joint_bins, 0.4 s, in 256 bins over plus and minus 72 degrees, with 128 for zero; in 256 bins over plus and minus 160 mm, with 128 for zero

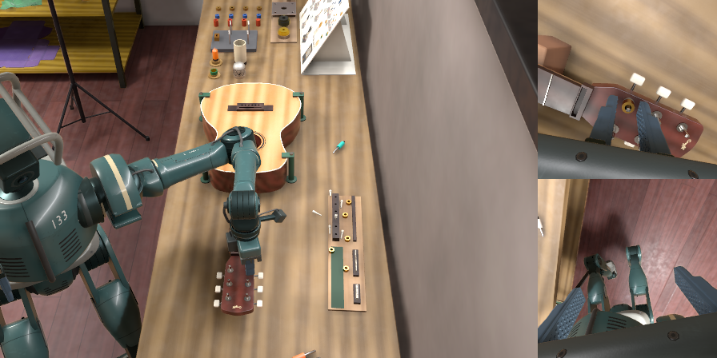R joints 155 34 -111 99 -36 101 -119, 324 -140 1132, 0 0 -100, 0 -100 0, 110. L joints 64 92 -46 118 -81 105 102, 325 422 908, 0 1 -100, 96 -28 0, 25. Torso joints 250. Base. Camera 1218 15 2132, -64 34 -69, 48 88 -2

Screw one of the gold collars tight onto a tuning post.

128 128 128 128 128 128 128 255 127 128 129 128 128 128 150 59 128 128 128 128
